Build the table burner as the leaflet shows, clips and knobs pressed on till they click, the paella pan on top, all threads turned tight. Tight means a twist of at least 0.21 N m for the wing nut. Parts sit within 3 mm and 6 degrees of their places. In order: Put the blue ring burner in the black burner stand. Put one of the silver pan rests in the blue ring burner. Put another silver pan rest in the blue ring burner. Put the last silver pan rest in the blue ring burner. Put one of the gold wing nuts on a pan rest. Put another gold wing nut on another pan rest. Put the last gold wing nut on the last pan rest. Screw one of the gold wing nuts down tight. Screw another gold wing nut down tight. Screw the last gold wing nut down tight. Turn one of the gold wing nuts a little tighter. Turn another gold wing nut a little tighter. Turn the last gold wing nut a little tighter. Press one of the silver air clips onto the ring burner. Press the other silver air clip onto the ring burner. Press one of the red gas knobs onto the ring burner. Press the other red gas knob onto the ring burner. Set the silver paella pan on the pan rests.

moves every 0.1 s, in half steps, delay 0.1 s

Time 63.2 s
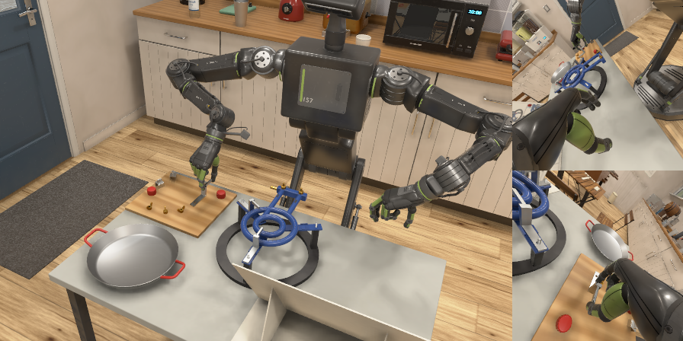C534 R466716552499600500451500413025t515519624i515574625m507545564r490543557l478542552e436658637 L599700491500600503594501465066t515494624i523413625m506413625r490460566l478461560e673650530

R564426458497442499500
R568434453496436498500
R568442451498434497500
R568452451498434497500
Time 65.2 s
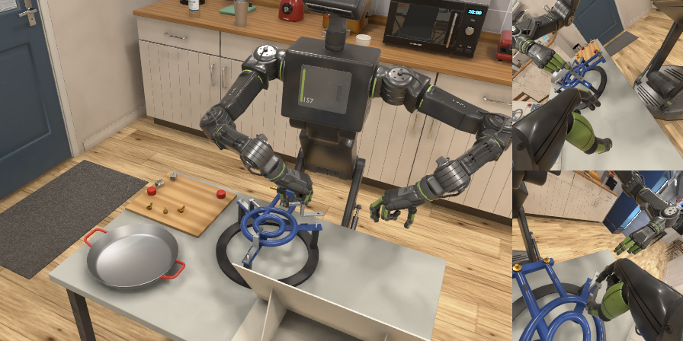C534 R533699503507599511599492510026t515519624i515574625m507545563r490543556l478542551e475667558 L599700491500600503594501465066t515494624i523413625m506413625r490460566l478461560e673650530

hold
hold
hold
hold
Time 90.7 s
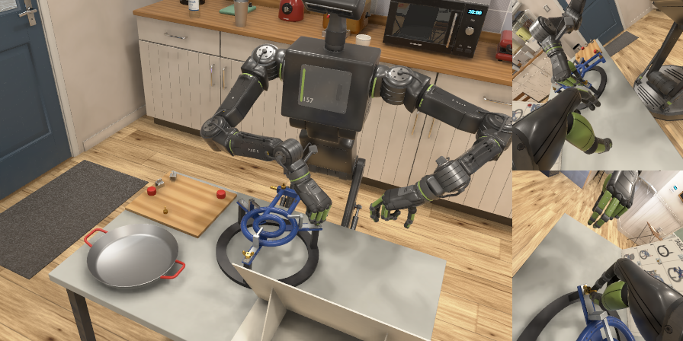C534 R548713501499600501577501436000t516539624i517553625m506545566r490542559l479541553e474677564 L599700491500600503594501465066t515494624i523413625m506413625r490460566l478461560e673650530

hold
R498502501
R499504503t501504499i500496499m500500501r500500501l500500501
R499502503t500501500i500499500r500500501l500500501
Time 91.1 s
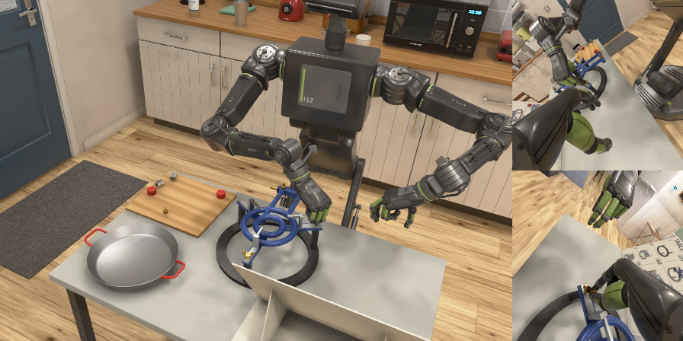C534 R548713501499600501577501436000t516539624i517553625m506545566r490542559l479541553e474677564 L599700491500600503594501465066t515494624i523413625m506413625r490460566l478461560e673650530

Rt500499500i500501500m500500499r500500499l500500499
Rt500497500i500503500m500500499r500500499l500500499
Rt500495500i500505500
Rt500492500i499508500m500499503r500499503l500500502
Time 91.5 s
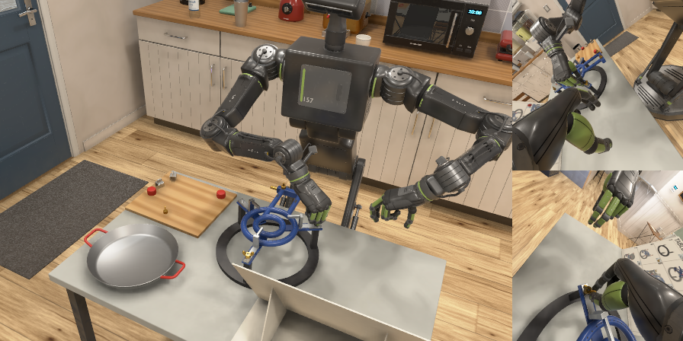C534 R548713501499600501577501436000t516537625i517555626m506545566r490542558l478541553e474678564 L599700491500600503594501465066t515494624i523413625m506413625r490460566l478461560e673650530

Rt500495500m500499504r500499504
Rm500500503l501499505
Rm500500502r500500503
Rm500500502r500500503l500499504
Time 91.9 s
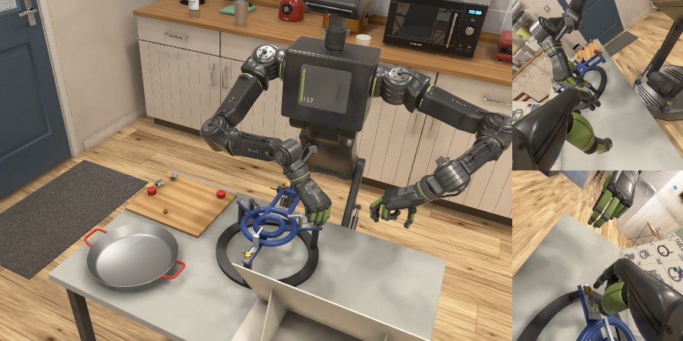C534 R548713501499600501577501436007t515531625i516562626m506544569r490541562l478540555e474678564 L599700491500600503594501465066t515494624i523413625m506413625r490460566l478461560e673650530

R499498503
R499486503m500500502r500500502
R498468504t499498500i499502500m500500502
R492438505500498500500m500500502
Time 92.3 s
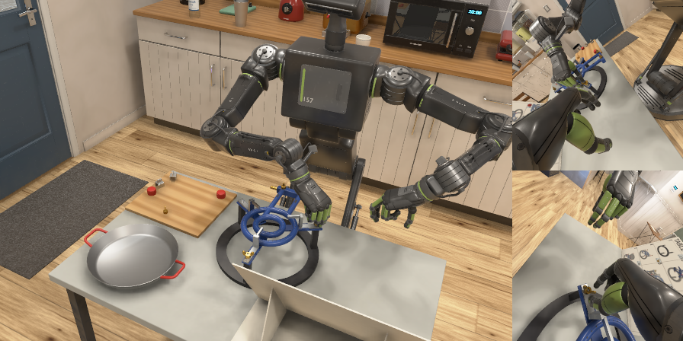C534 R548712501499600501577501436008t516531625i516563626m507544571r490540565l478539559e474677564 L599700491500600503594501465066t515494624i523413625m506413625r490460566l478461560e673650530

R478414510500494500500m500500502
R447408518500486500500m500500502
R416418529500480500500
R390446536500474500500
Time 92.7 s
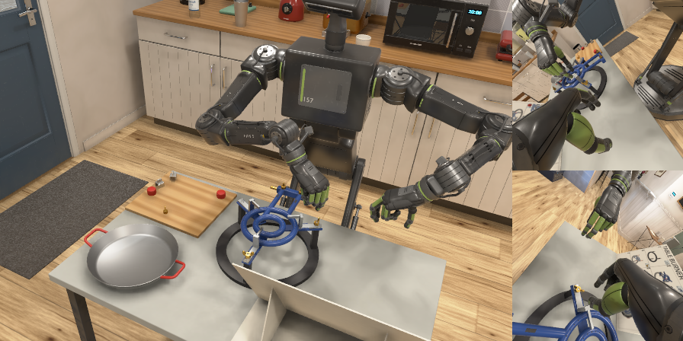C534 R542696502499600500580501440010t515529625i515565626m507544573r490541565l478539559e469670563 L599700491500600503594501465066t515494624i523413625m506413625r490460566l478461560e673650530

R377476542500468500500
R373502543501468502500e432490568
R371514541501468502500
R370526539501468502500
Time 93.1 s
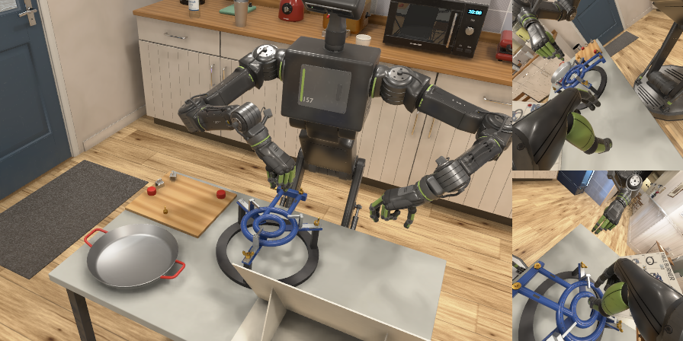C534 R517689510499600500591501458010t515529625i515565626m507544574r490541565l478539559e454666575 L599700491500600503594501465066t515494624i523413625m506413625r490460566l478461560e673650530

R373534540500468500500
R375540539500468500500
R378544539501468502500
R379550538501470502500
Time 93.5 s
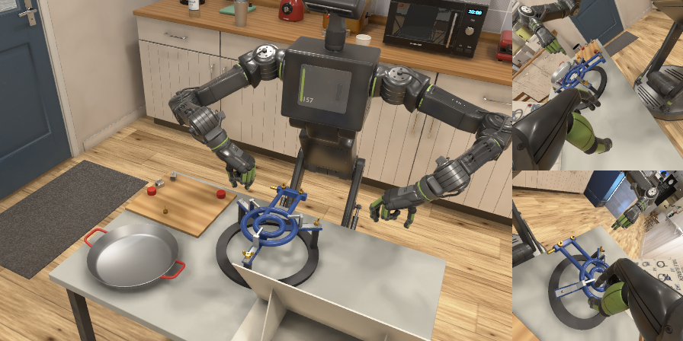C534 R490695518499600499598501481010t515529625i515565626m507544574r490541565l478539559e445666588 L599700491500600503594501465066t515494624i523413625m506413625r490460566l478461560e673650530

R381552537501470502500
R381554537501470502500
R383556536501470502500
R384560535501472502500e498492497
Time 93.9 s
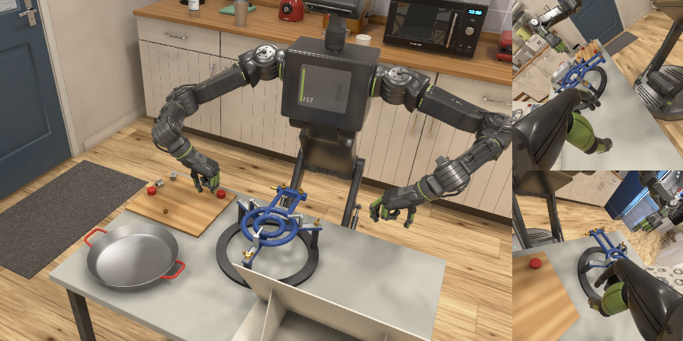C534 R464706527500600499600500504010t515529625i515565626m507544574r490541565l478539559e442666595 L599700491500600503594501465066t515494624i523413625m506413625r490460566l478461560e673650530

R389562534499472503500e501492487
R398560531499474503500e507494474
R415556527499478503500
R442542517501484504500
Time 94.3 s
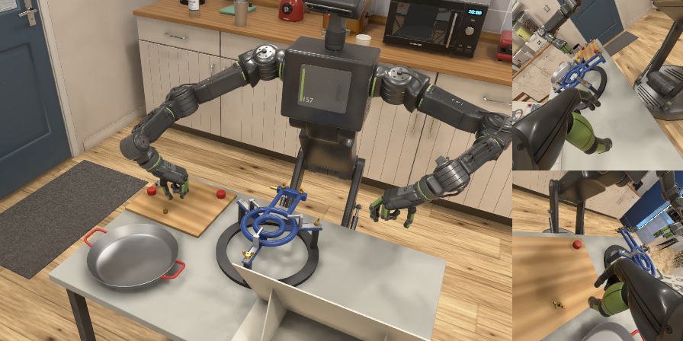C534 R440719534500600499597500524010t515529625i515565626m507544574r490541565l478539559e443665593 L599700491500600503594501465066t515494624i523413625m506413625r490460566l478461560e673650530

R468528509502490503500
R486514504
hold
hold
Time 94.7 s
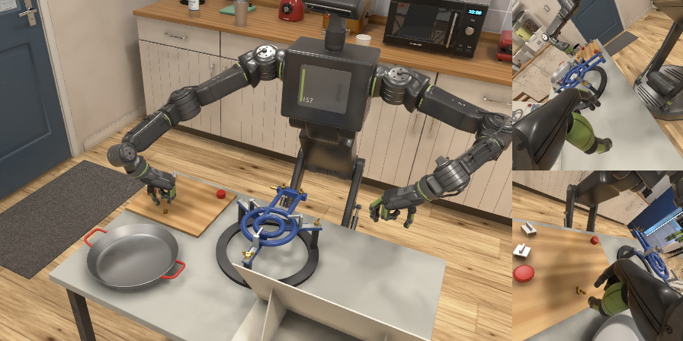C534 R432725537500600500595500531010t515529625i515565626m507544574r490541566l478539559e445665588 L599700491500600503594501465066t515494624i523413625m506413625r490460566l478461560e673650530

hold
hold
hold
R502502499
hold
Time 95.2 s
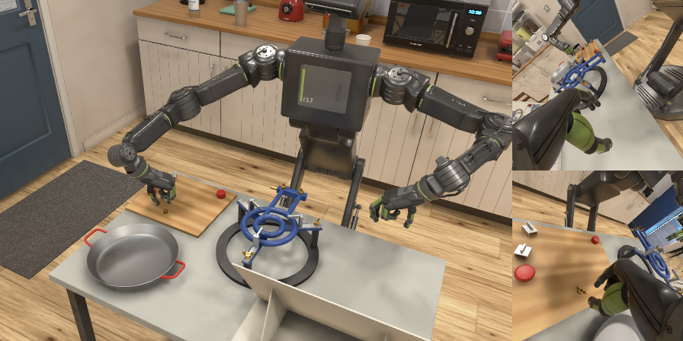C534 R432726537499600500595501531010t515529625i515565626m507544574r490541566l478539559e445665588 L599700491500600503594501465066t515494624i523413625m506413625r490460566l478461560e673650530

hold
hold
R503518505500504500500
R506536506502506499500
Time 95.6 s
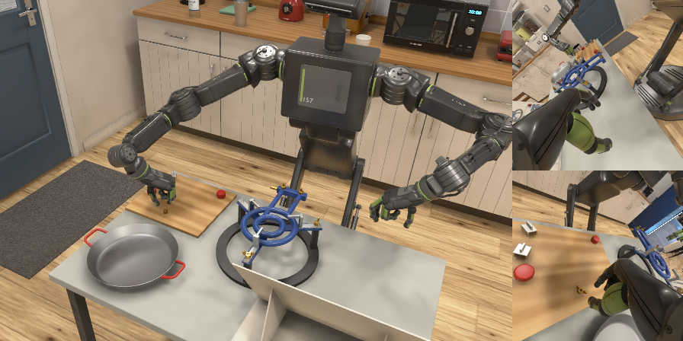C534 R432726537499600500595501531010t515529625i515565626m507544574r490541566l478539559e445665587 L599700491500600503594501465066t515494624i523413625m506413625r490460566l478461560e673650530

R506540506502508499500
R504534502501506497500t500502500i500497500
R502526503t501506498i501493498m500500499l501500500
R501518502t500501500i500498500m499500500
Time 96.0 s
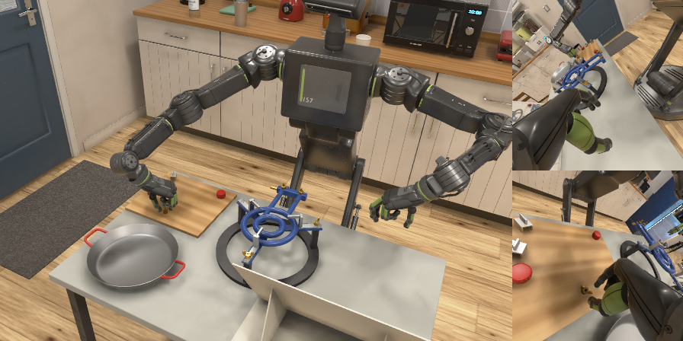C534 R433734538500600501596499526010t515529625i515564626m507544574r490541566l478539559e447668587 L599700491500600503594501465066t515494624i523413625m506413625r490460566l478461560e673650530

R499510503t500501500
Rt500498501m500500501
hold
Rt500505500i501494500
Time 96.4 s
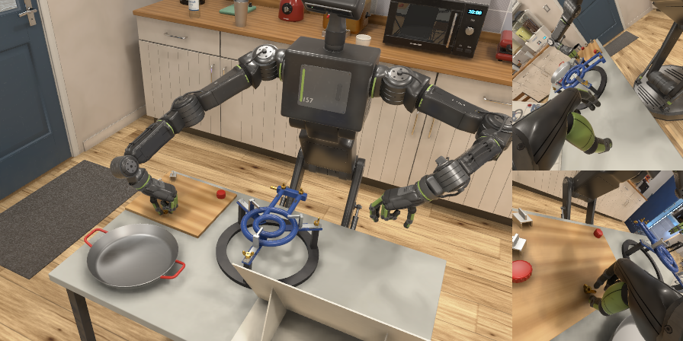C534 R433736538501600501596499526007t515531624i515562626m506544574r490541566l479539559e448669586 L599700491500600503594501465066t515494624i523413625m506413625r490460566l478461560e673650530

hold
Rt500506500i501493500
Rt500505500i501493500
Rt500504500i501494499
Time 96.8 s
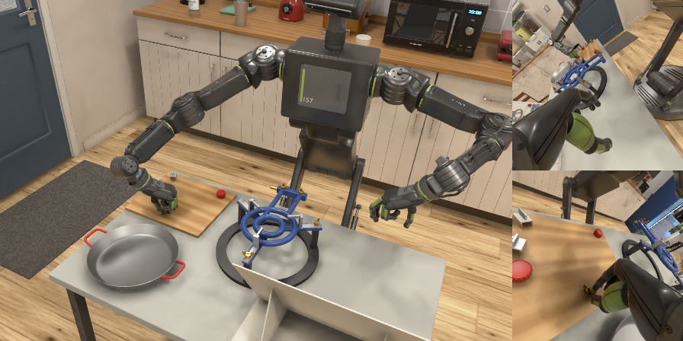C534 R433736538501600501596499526000t515537624i516556626m506544575r490541566l479539559e448669586 L599700491500600503594501465066t515494624i523413625m506413625r490460566l478461560e673650530

Rt500505500
Rt500502499i500496499
Rt501507498i501493498m500500498r500500499l500500499
Rt501510496i502488496m500500497r500500497l500500497
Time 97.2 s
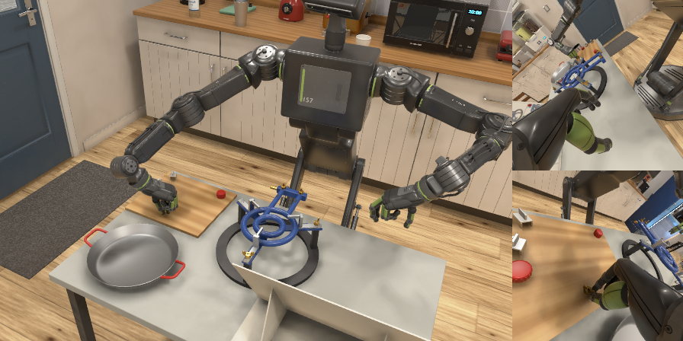C534 R433736538501600501596499526000t515538625i517554626m506544575r490541566l479539559e448669586 L599700491500600503594501465066t515494624i523413625m506413625r490460566l478461560e673650530

Rt501512496i502487495
Rt501513495i502487495m500500497r500500497
Rt501512496m500500497r500500497l501501498
Rm500500497l501501498
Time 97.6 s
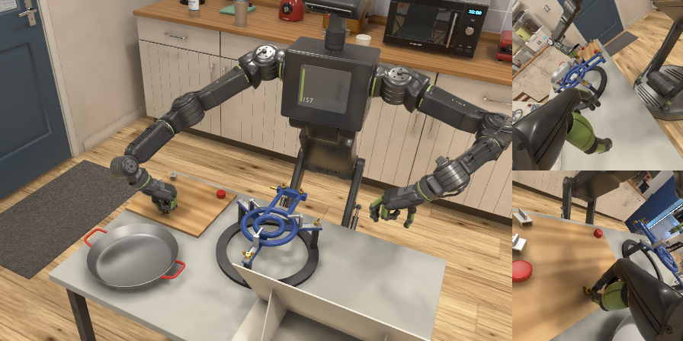C534 R433736538501600501596499526000t515539624i516552626m506544571r491540562l479540556e448669586 L599700491500600503594501465066t515494624i523413625m506413625r490460566l478461560e673650530

Rm500500497r500500497l500501498
hold
R501498502t502512496m500500497r499500497l500500498
R501488502
R503472501500502500500m500500497r500501498l500501498
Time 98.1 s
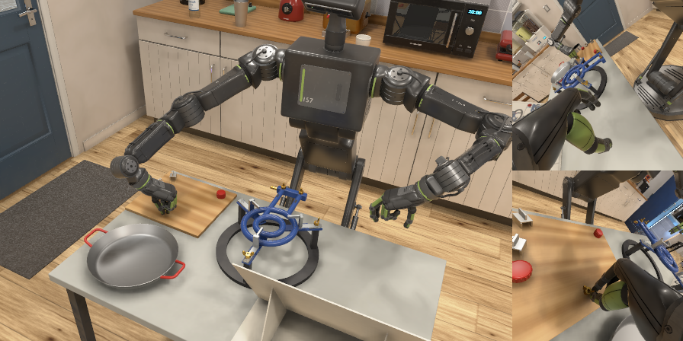C534 R433736538501600501596499526000t515539624i517552626m507544567r490540559l479541554e448669586 L599700491500600503594501465066t515494624i523413625m506413625r490460566l478461560e673650530

R521452499500510500500
R544440495500520500500
R571440492500532500500m500501498r499501499l500500499e472498566
R589446487500540500500e477498563
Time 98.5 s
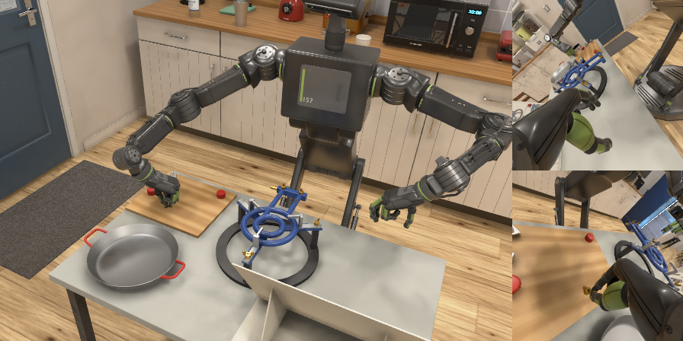C534 R437727537500600501598500519000t515539624i517552626m507544564r490541557l478542552e444668593 L599700491500600503594501465066t515494624i523413625m506413625r490460566l478461560e673650530

R601452487502546499500
R604458487501548497500r500501499
R606462486499548496500
R604464484499548498500
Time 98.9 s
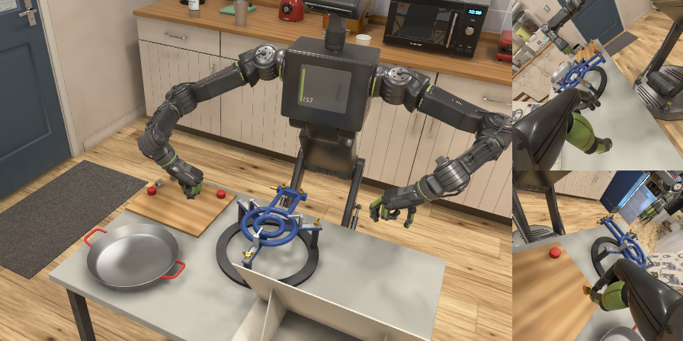C534 R455718534499600502600501492000t515539624i517552626m507545563r490542556l478541551e440668605 L599700491500600503594501465066t515494624i523413625m506413625r490460566l478461560e673650530

R606466483499548498500
R606470483499548498500
R600476485499546498500
R589484487499540496500e504504488
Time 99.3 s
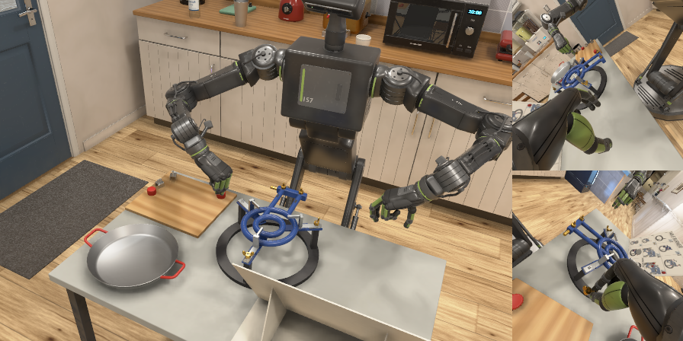C534 R477710530500600501591501458000t515539624i517552626m507545563r490543556l478541551e440669609 L599700491500600503594501465066t515494624i523413625m506413625r490460566l478461560e673650530

R559500492499526496500
R528512496499514498500
R509512499
hold
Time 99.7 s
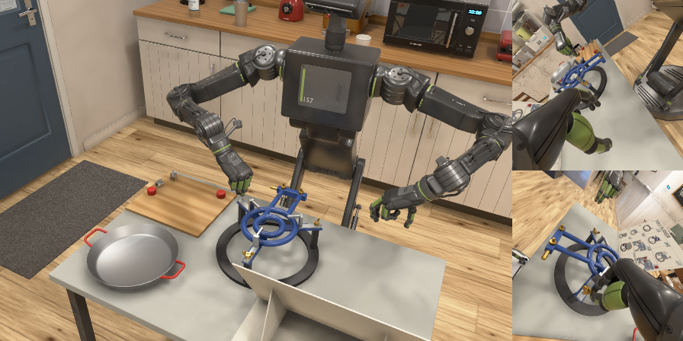C534 R493709527501600501577500436000t515539624i517552626m507545563r490543556l478541551e441670607 L599700491500600503594501465066t515494624i523413625m506413625r490460566l478461560e673650530

hold
hold
R497508499
R496514498499500503500
R496516498
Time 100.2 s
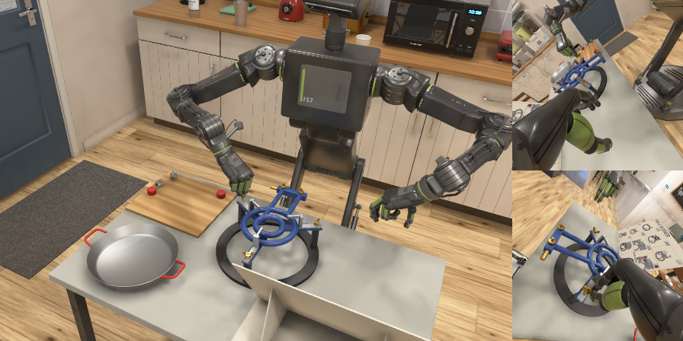C534 R493710527501600501577500436000t515539624i517552626m507545563r490543556l478541551e441671607 L599700491500600503594501465066t515494624i523413625m506413625r490460566l478461560e673650530

R498512497
R499510498
R498508501
R499506503
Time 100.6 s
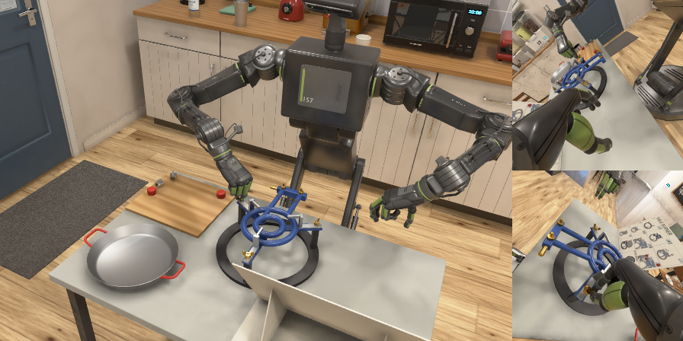C534 R493712526500600501577501436000t515539624i517552626m507545563r490543556l478541551e441672606 L599700491500600503594501465066t515494624i523413625m506413625r490460566l478461560e673650530

hold
hold
R501498504
R501492504
